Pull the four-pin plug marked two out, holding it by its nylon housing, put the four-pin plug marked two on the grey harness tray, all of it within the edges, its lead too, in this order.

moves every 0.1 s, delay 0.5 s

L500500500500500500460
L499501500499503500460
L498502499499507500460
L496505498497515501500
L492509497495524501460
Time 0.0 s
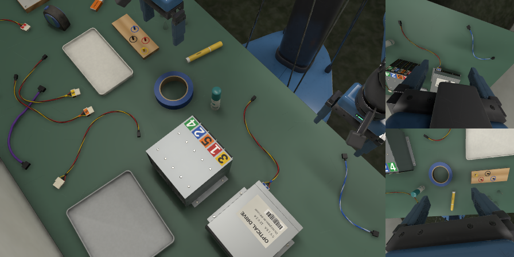C568 R478669386497600493430503571094e521638453 L573672319491600496571504430094e612638388

L490512497493532501471
L488514495491539501500
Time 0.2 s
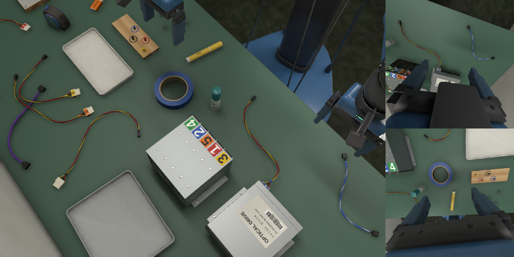C568 R478669386497600493430503571094e521638453 L573672318491600496570503429094e612638389

L487515495490541500500
L487515495490541500500
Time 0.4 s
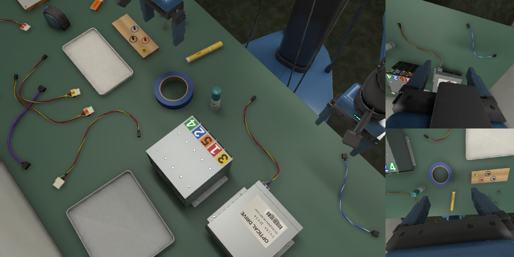C568 R478669386497600493430503571094e521638453 L572673318490599495562502422069e612638389

L487515495489541499500
L487515495488541499500
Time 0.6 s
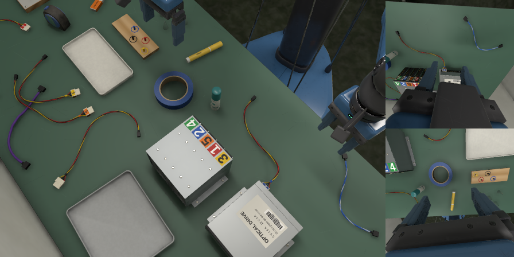C568 R478669386497600493430503571094e521638453 L570676317488599493542498409040e612639390

L487515495488541498500
L487515495487541497500
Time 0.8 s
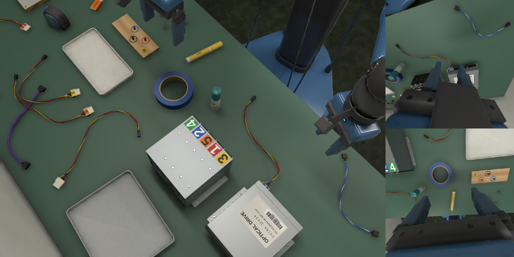C568 R478669386497600493430503571094e521638453 L567679316485598490511491401040e612639391

L487514494486541497500
L488514494486540496500
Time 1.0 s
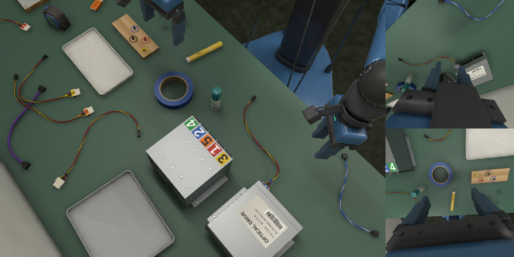C568 R478669386497600493430503571094e521638453 L564683315482598487480483403040e612639391

L488515494485540496500
L488515495484540495500
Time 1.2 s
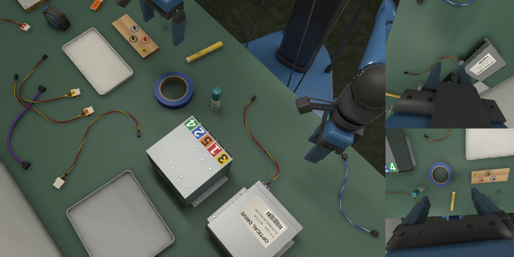C568 R478669386497600493430503571094e521638453 L561686314479597484451476416040e612639392

L489515495484539494500
L489515494484538494500
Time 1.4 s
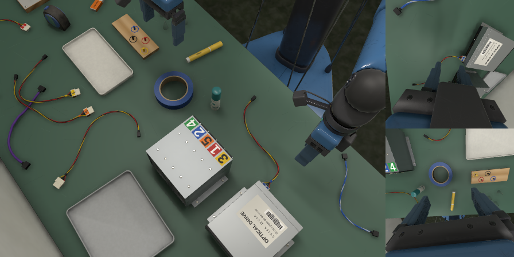C568 R478669386497600493430503571094e521638453 L558690312476595481427470438040e612639392

L489515494483538494500
L489515494482538493500
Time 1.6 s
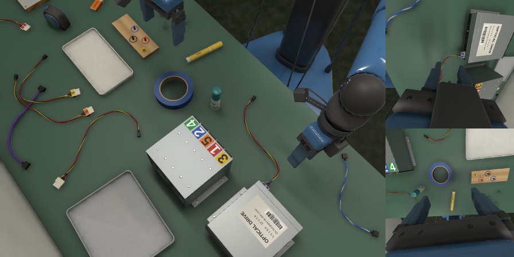C568 R478669386497600493430503571094e521638453 L555693311473594478412467467040e612639392

L490514494482535493500
L491513495484531493500
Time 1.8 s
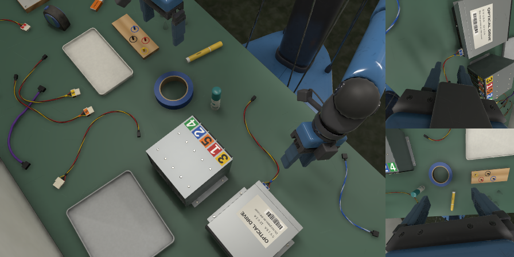C568 R478669386497600493430503571094e521638453 L553696310471593476406468491040e612639392

L494510497488524494500
L496506498492515496500
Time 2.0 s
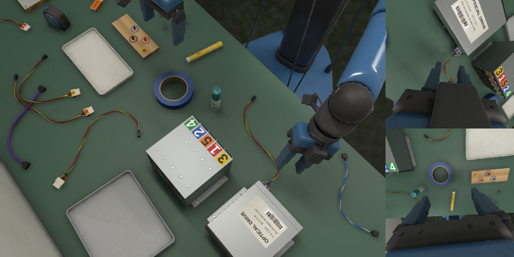C568 R478669386497600493430503571094e521638453 L550700308467591473408475530040e611639392

L498502499495508498500
hold
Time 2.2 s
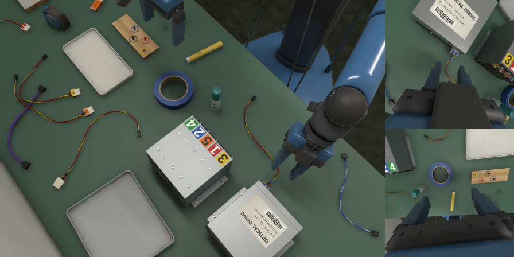C568 R478669386497600493430503571094e521638453 L548703307464589470419486556040e610639391

L500500500
hold
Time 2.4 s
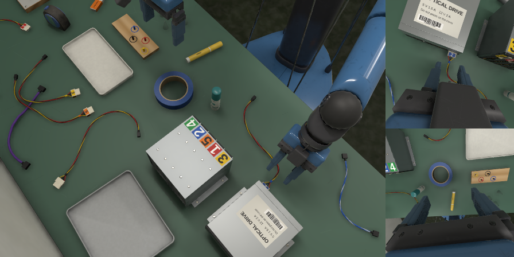C568 R478669386497600493430503571094e521638453 L546706306463587469431496572040e610639391

hold
L499501499
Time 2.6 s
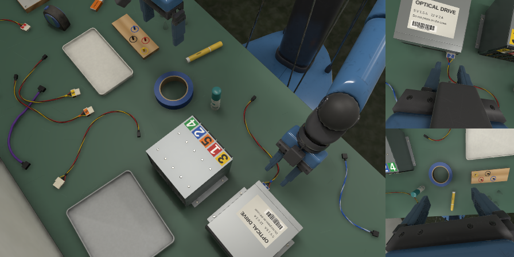C568 R478669386497600493430503571094e521638453 L546706306462587468436500576040e610639391

L498504498
L496510496
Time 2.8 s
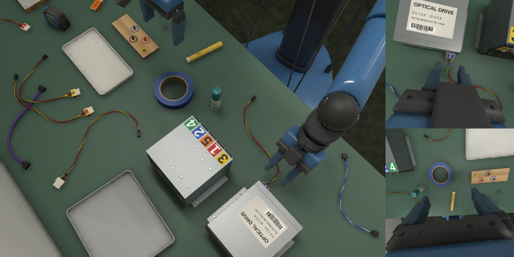C568 R478669386497600493430503571094e521638453 L545707306462587468436500577040e610639391

L493516494500500501500
L492517493
L493515494
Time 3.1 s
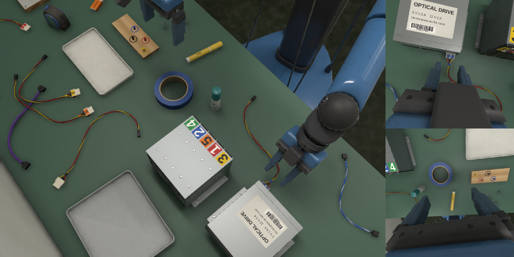C568 R478669386497600493430503571094e521638453 L545707305462587468436500577040e609638390

L495511495
L497506498
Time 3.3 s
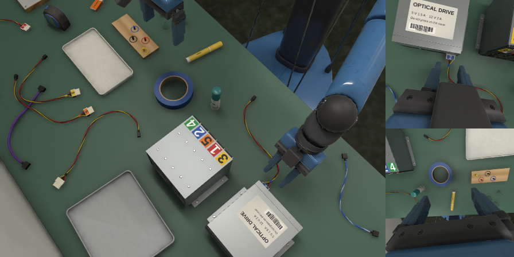C568 R478669386497600493430503571094e521638453 L545709305462587468436500577040e608638389

L499502500
L500500500
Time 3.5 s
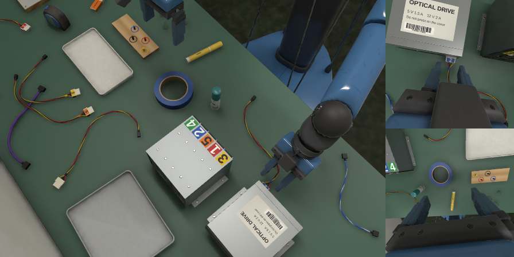C568 R478669386497600493430503571094e521638453 L543713303461586468436500577040e606636385

hold
L500500500500500500460
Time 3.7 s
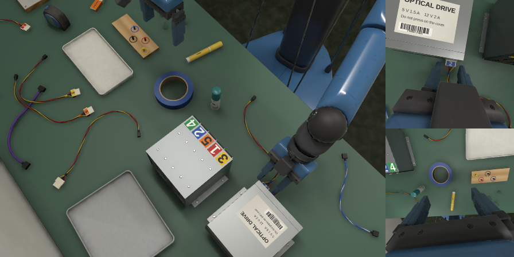C568 R478669386497600493430503571094e521638453 L541716302461586468436500577040e604635383

hold
hold
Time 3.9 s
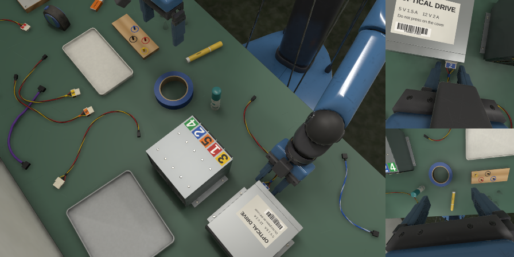C568 R478669386497600493430503571094e521638453 L541716302461586468436500577040e604634382

hold
L500499500
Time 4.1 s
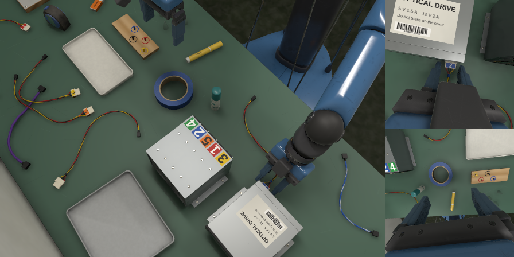C568 R478669386497600493430503571094e521638453 L541716302461586468436500577040e604634382

hold
hold
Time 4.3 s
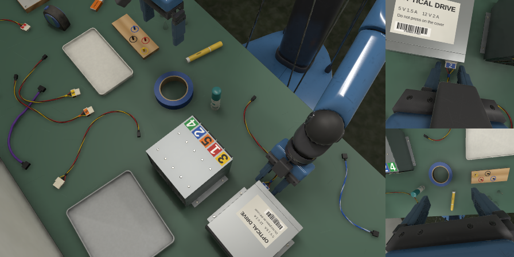C568 R478669386497600493430503571094e521638453 L541717302461586468436500577035e604634382

hold
hold
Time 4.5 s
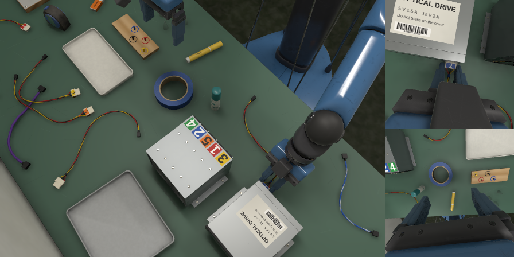C568 R478669386497600493430503571094e521638453 L541717301461586468436500577023e604634382

hold
hold
L500498500
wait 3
R500496501499500501500 L502498501
R500492500497500502500 L503498502
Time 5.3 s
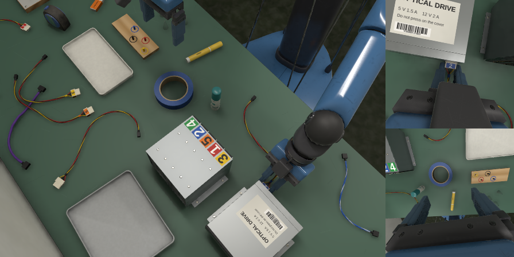C568 R478669386497600493430503571094e521638453 L541717301461586468436500577023e604634382

R500487499494500504500 L507498505
R500482500492500505500 L510498509
R501480501492500505500 L513498512
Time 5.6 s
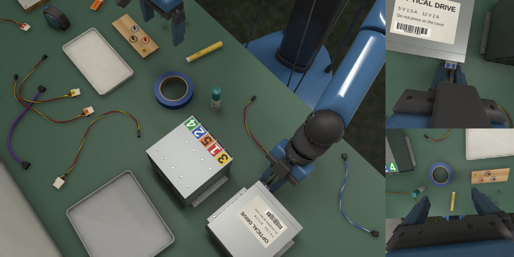C568 R478669386497600493430503571094e521638453 L541717301461587468436500577023e604634382

R501480501492500505500 L516498514
R502483502494500505500 L516495514
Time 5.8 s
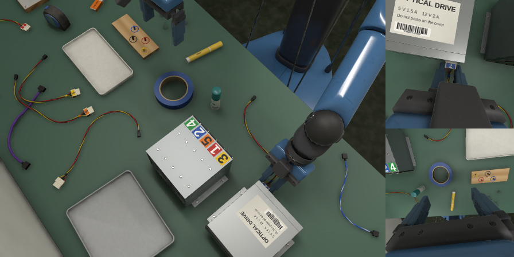C568 R478669386497600492430503571094e521638453 L541717301461587468436500577023e604634382

R503488503496500503500 L513490513
L504483508500499500500
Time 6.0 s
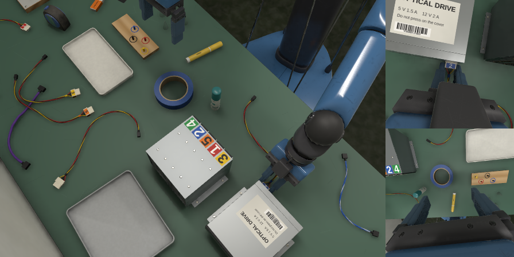C568 R477666385493599486429505571094e523639455 L541716301461586468436500577023e605635384

L498478506501497500500
R497502498500500500500 L494470506501495500500
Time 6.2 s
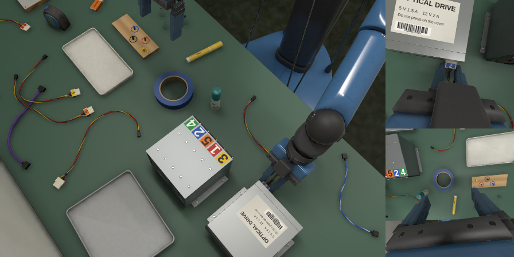C568 R476663384490598482429506571094e523639456 L541716302461586467436500577023e605636385

L493461508500493499500
L494454511500491500500
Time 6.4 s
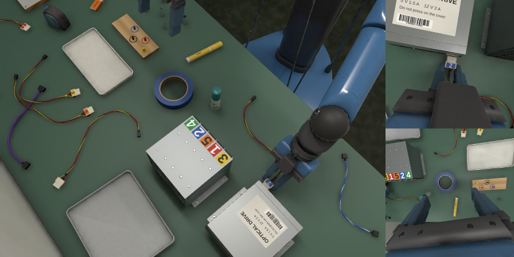C568 R477659384487596477429507570094e524639457 L545716305461586468436500577023e608637388

L495449512500488500500
L496447508500487500500
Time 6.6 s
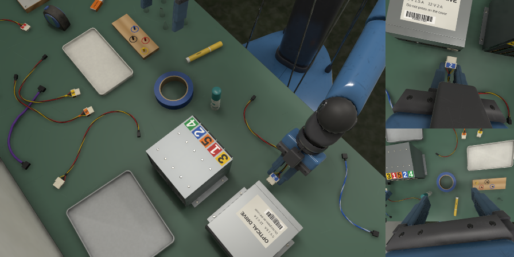C568 R478657385486596475429507570094e524640458 L547710307461586467435500576023e611639392

L497448502501486500500
L499449495501486500500
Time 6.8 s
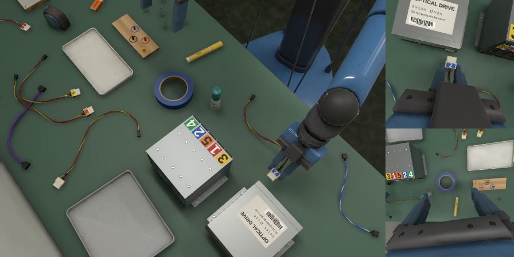C568 R477658384486596475429507570094e524640458 L545703308463586466431500573023e611640395

L500450490500487500500
L502450489500487500500
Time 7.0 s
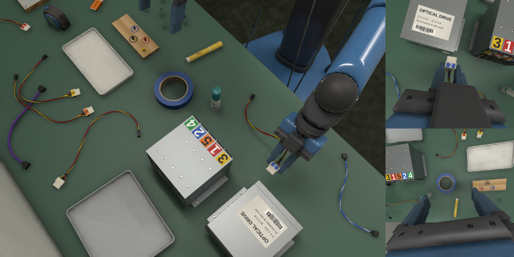C568 R477658384486596476429507570094e524640458 L544695310465586464428500569023e612640397

L503449488500486500500
L504449488500486499500
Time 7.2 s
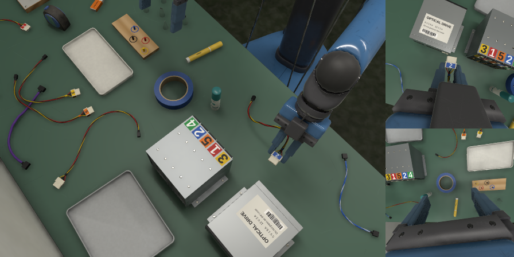C568 R477658385486596475429507570094e524640458 L543683312469586460421500561023e611641398

L505450488501486499500
L504457487501485500500
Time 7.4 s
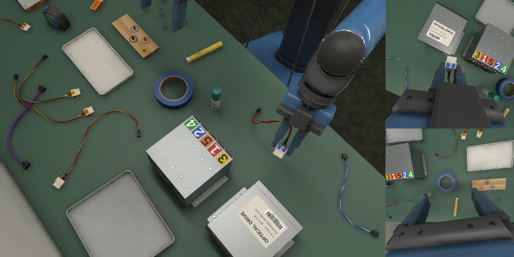C568 R477658385486596475429507570094e524640458 L543672312473586457415499552023e609640396

L504466486500484500500
L504477486500484500500
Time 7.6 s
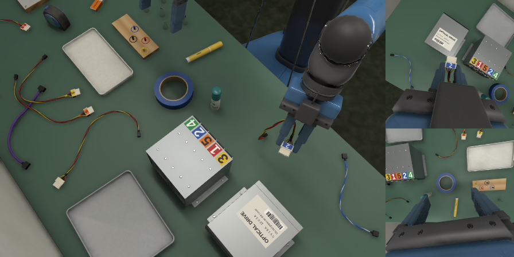C568 R477658384486596475429507570094e524640458 L544658309478586454409499541023e604637391

L504485487500484500500
L504491487499484499500
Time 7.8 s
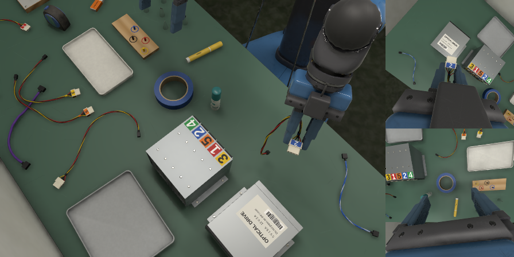C568 R477658385486596475429507570094e524640458 L545647306484586452405500531023e599634385

L504494487499483499500
L504496487500482500500
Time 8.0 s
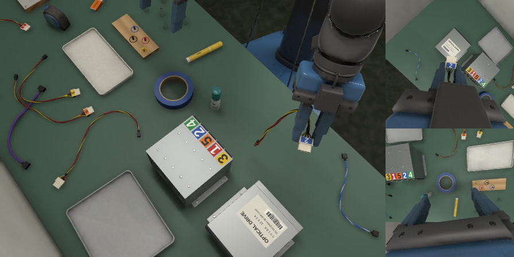C568 R477658385486596475429507570094e524640458 L546638303489587451402499520023e595631381

L504496487500482500500
L505496487500483500500
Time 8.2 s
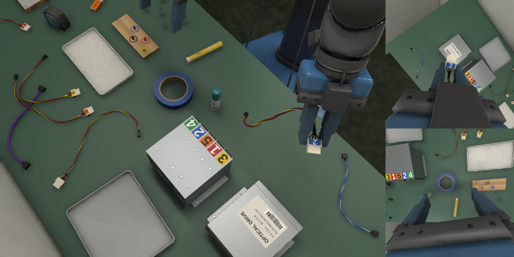C568 R477658385486596475429507570094e524640458 L547634300496587450400499507023e592628378

L504496487500483500500
L504497488500483500500
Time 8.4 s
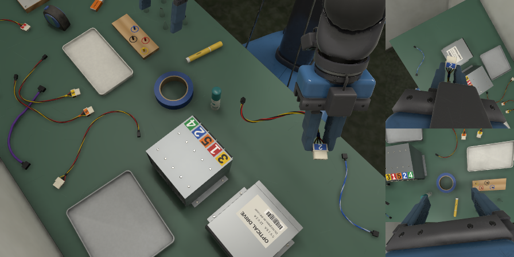C568 R477658385486596475429507570094e524640458 L547632297503586450400500495023e589625376

L504497489500484500500
L503497491500487500500
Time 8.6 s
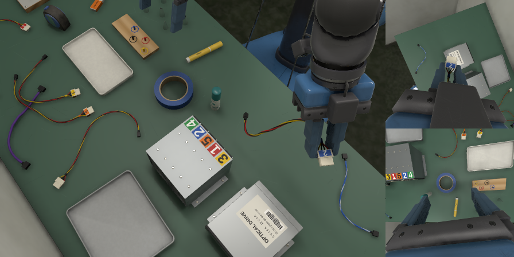C568 R477658385486596475429507570094e524640458 L548631294510586451402500481023e587623373

L503497493499489500500
L502498495499492501500
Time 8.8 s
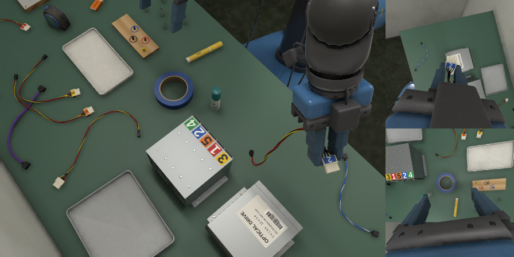C568 R477658385486596475429507570094e524640458 L549631291516586452405500468023e585620370

L501498497500496501500
L501498499500498500500
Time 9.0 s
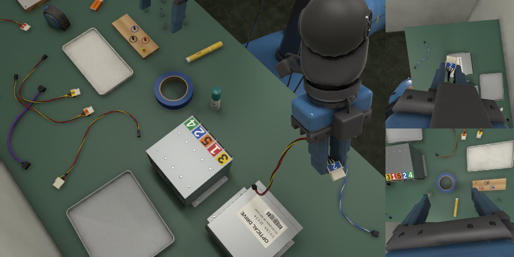C568 R477658385486596475429507570094e524640458 L550630289522587455410500456023e583616367

L501499500
L500500500
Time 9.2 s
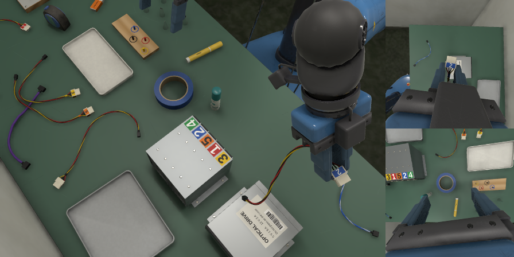C568 R477658385486596475429507570094e524640458 L551630287527586457415500447023e582614366

hold
hold
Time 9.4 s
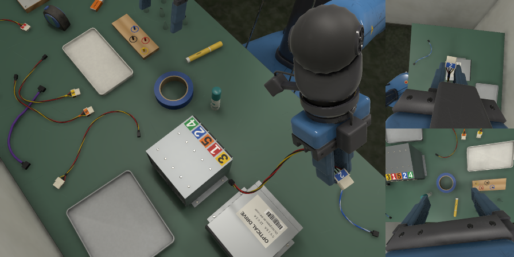C568 R477658385486596475429507570094e524640458 L551629286528586458418499443023e582613365

hold
hold
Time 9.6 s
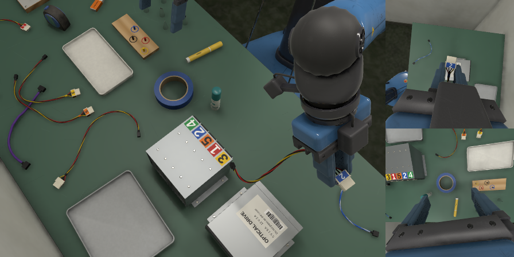C568 R477658385486596475429507570094e524640458 L551629285529586459419499442023e581613364

hold
hold
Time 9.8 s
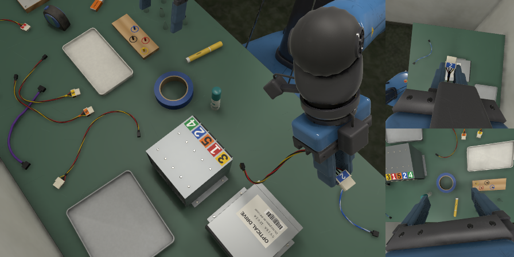C568 R477658385486596475429507570094e524640458 L551629285529586459419500442023e581613364

hold
hold
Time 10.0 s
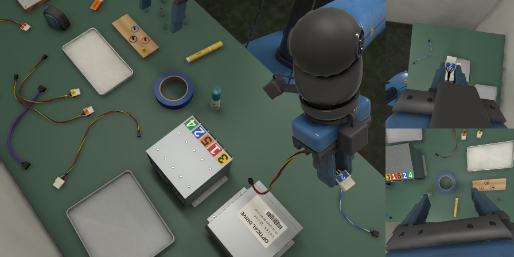C568 R477658385486596475429507570094e524640458 L551629285529586459419500442023e581613364

hold
hold
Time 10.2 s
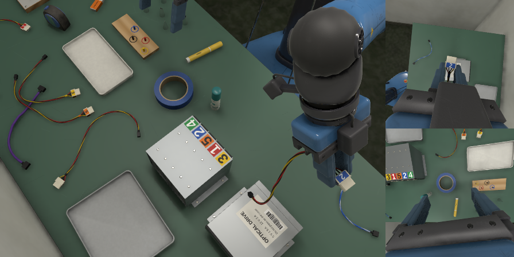C568 R477658385486596475429507570094e524640458 L551629285529586459419500442023e581613364

hold
hold
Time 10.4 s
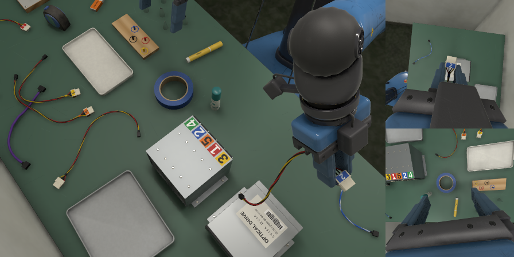C568 R477658385486596475429507570094e524640458 L551629285529586459419500442023e581613364

hold
hold
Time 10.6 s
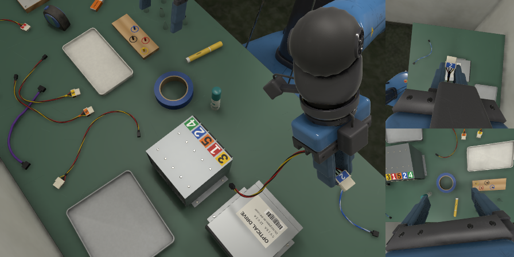C568 R477658385486596475429507570094e524640458 L551629285529586459419500442023e581613364

hold
hold
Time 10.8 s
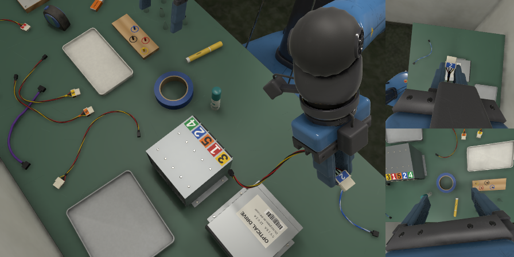C568 R477658385486596475429507570094e524640458 L551629285529586459419500442023e581613364

hold
hold
